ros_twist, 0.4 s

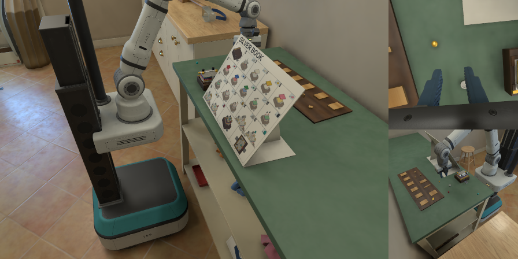R 580 -28 942, -8 -23 -97, -100 4 7, 31. Base. Camera 12 -1033 1506, 23 73 -64, 95 -31 -1

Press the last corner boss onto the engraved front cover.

twist: {linear: {x: 0.051, y: -0.094, z: -0.087}, angular: {x: 0.05, y: -0.15, z: 0.11}}
gripper: {position: 0.031}
cmd_vel: {linear: {x: 0.000, y: 0.000}, angular: {z: 0.000}}
